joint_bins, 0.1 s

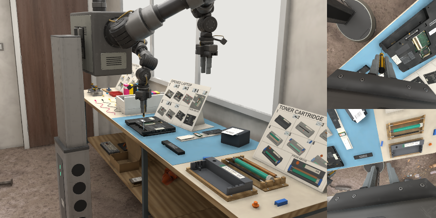R joints 128 40 -124 123 -69 20 -12, 449 -291 1242, 0 0 -100, -1 -100 0, 30. L joints 77 24 -115 122 -70 -26 132, 353 174 963, 0 0 -100, 82 58 0, 14. Torso joints 931. Base. Camera -498 -1609 1457, 47 85 -24, 88 -48 0

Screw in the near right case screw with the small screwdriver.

128 128 128 128 128 128 128 69 128 128 128 128 128 128 128 0 128 128 128 128
